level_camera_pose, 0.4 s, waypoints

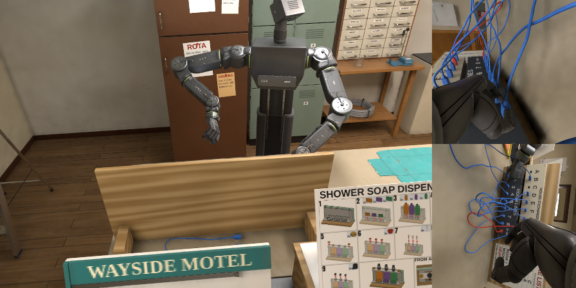R -74 835 1305, -57 68 -46, 62 0 -78, 16, tips 14 19 91, 14 59 91, 5 36 62, -8 34 56, -18 33 50. L 249 948 1033, 5 68 -73, 100 0 7, 5, tips 16 -26 91, 15 -48 93, 5 -38 52, -8 -36 47, -19 -35 42. Base. Camera 1019, -2 54 84, 100 4 0
R482709576443568454562500422016t500500500i500500500m500500500r500500500l500500500 L562737508505568427600500507005t500500500i500500500m500500500r500500500l500500500 B500500500

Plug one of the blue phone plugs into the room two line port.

Rt500499500 L562737508502568427600499502000t502487494i502511493m500500499l501500500
